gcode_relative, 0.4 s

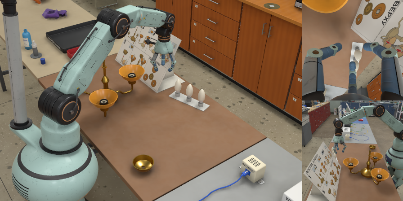R 611 53 166, 0 1 -100, 95 -30 -1, 57, tips 0 -36 147, 32 18 147, -32 18 147. Base. Camera -629 -1047 1150, 59 56 -58, 69 -72 0

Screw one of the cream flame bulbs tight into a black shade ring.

G91 G1 X36.2 Y-53.7 Z-18.4 A-0.1 B-0.1 C43.8 S57.5
